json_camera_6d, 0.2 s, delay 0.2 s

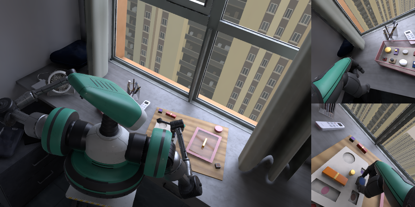R 108 188 1619, -11 73 67, 29 -62 73, 11, tips 15 30 124, 15 67 125, 7 44 65, -10 41 59, -21 41 53. L -410 -55 1502, -12 73 67, -1 67 -74, 23, tips 15 -21 124, 15 -73 126, 7 -44 74, -10 -40 66, -22 -39 60. Base. Camera 2046, 13 -73 -67
{"right": {"position": [0.108, 0.188, 1.619], "rotation": [-0.951, -0.276, 0.142, 0.289, -0.622, 0.727], "gripper": 0.011, "thumb": [0.015, 0.030, 0.124], "index": [0.015, 0.067, 0.125], "middle": [0.007, 0.044, 0.065], "ring": [-0.010, 0.041, 0.059], "little": [-0.021, 0.041, 0.053]}, "left": {"position": [-0.410, -0.055, 1.502], "rotation": [0.993, 0.092, 0.074, -0.008, 0.672, -0.740], "gripper": 0.023, "thumb": [0.015, -0.021, 0.124], "index": [0.015, -0.073, 0.126], "middle": [0.007, -0.044, 0.074], "ring": [-0.010, -0.040, 0.066], "little": [-0.022, -0.039, 0.060]}, "base": [0.000, 0.000, 0.000]}

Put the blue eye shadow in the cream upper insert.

{"right": {"position": [0.107, 0.191, 1.622], "rotation": [-0.951, -0.276, 0.141, 0.289, -0.623, 0.727], "gripper": 0.000, "thumb": [0.015, 0.037, 0.123], "index": [0.016, 0.060, 0.124], "middle": [0.007, 0.044, 0.065], "ring": [-0.010, 0.042, 0.059], "little": [-0.021, 0.041, 0.053]}, "left": {"position": [-0.410, -0.055, 1.502], "rotation": [0.993, 0.092, 0.074, -0.008, 0.672, -0.740], "gripper": 0.024, "thumb": [0.015, -0.021, 0.124], "index": [0.015, -0.073, 0.126], "middle": [0.006, -0.044, 0.074], "ring": [-0.010, -0.041, 0.065], "little": [-0.021, -0.039, 0.060]}, "base": [0.000, 0.000, 0.000]}
